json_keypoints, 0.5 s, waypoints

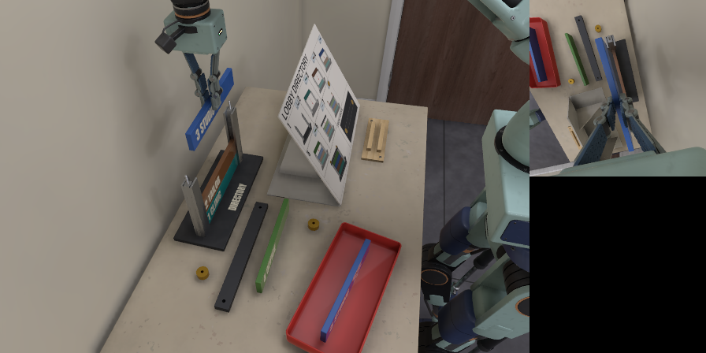R 658 3 307, -1 0 -100, 100 0 -1, 11. Base. Camera 309 646 812, 24 -65 -72, -96 -29 -7
{"arm": {"points": [658.5, 2.4, 426.7, 642.2, 2.6, 306.8, 672.9, 2.7, 306.6]}, "base": [0.0, 0.0, 0.000]}

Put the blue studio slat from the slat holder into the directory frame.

{"arm": {"points": [670.3, 13.9, 324.6, 660.8, 14.3, 204.5, 680.8, 14.4, 204.6]}}
